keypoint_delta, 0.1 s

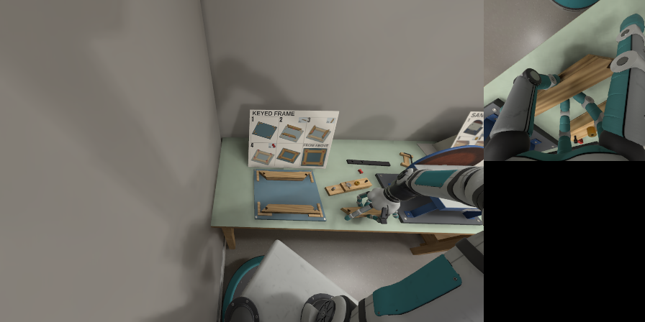R 550 703 257, 0 100 1, -4 -1 100, 32, tips 0 -25 146, 108 -35 134, 13 20 146, -13 20 145, -105 -34 136. Base. Camera 735, 0 80 60, 100 0 0

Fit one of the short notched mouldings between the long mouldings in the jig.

R474451495517502535515497505t500512494i500500500m497492497r503492497l498499499
